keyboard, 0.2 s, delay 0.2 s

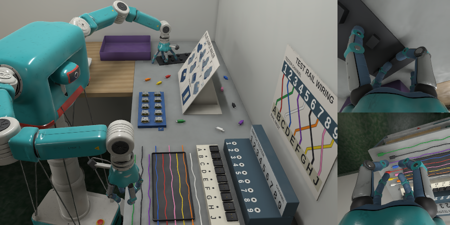R -112 703 580, -1 100 1, 83 0 56, 33, tips 0 -23 123, 22 0 123, 0 23 123, -23 0 123. L -13 857 1767, 1 100 -1, 29 -1 -96, 18, tips 0 16 111, 78 0 121, 0 -15 111, -76 0 122. Base. Camera 870, 1 58 82, 100 -2 0

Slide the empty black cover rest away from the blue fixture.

L> z3 thumb 0 11 6 index 3 0 -1 middle 0 -15 9
